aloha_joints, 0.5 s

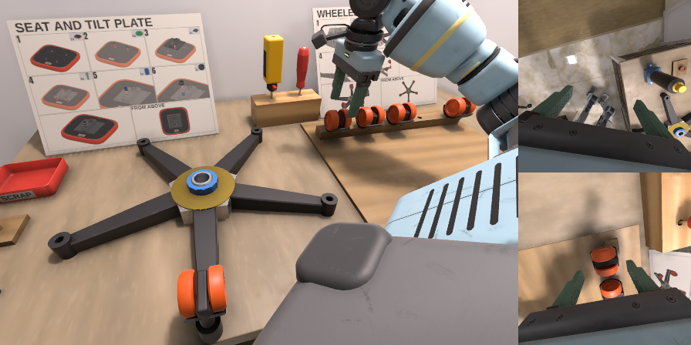R joints -23 86 84 95 88 -112 -51, 385 -616 114, 6 -3 -100, 78 -62 7, 76. L joints 160 43 -90 86 -64 115 -105, 502 265 275, 0 0 -100, 44 -90 1, 110. Torso joints 273. Base. Head -52 40. Camera 206 -67 363, 47 -60 -65, -79 -62 0
[2.797, 0.743, -1.564, 1.501, -1.120, 2.001, -1.829, 1.00, -0.405, 1.506, 1.462, 1.659, 1.537, -1.956, -0.884, 0.69, 0.273, 0.000, 0.000, 0.000, -0.908, 0.705]

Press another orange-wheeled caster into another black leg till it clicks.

[2.797, 0.743, -1.564, 1.501, -1.120, 2.001, -1.829, 1.00, -0.427, 1.493, 1.421, 1.674, 1.529, -1.895, -0.853, 0.70, 0.273, 0.000, 0.000, 0.000, -0.908, 0.705]
